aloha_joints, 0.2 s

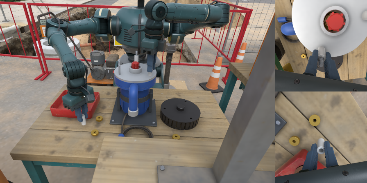R joints 98 28 -112 67 -77 76 -25, 579 -208 792, 0 -1 -100, 87 -49 0, 16. L joints 112 21 -95 86 -69 94 -49, 470 59 972, 0 -1 -100, -92 40 0, 16. Torso joints 263. Base. Camera 1110 24 1260, -85 -2 -53, -4 100 3
[1.963, 0.367, -1.663, 1.497, -1.210, 1.642, -0.857, 0.14, 1.705, 0.497, -1.953, 1.171, -1.338, 1.333, -0.431, 0.14, 0.263, 0.000, 0.000, 0.000]

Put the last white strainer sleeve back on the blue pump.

[1.958, 0.368, -1.666, 1.500, -1.214, 1.637, -0.856, 0.32, 1.704, 0.496, -1.953, 1.169, -1.338, 1.333, -0.432, 0.00, 0.263, 0.000, 0.000, 0.000]
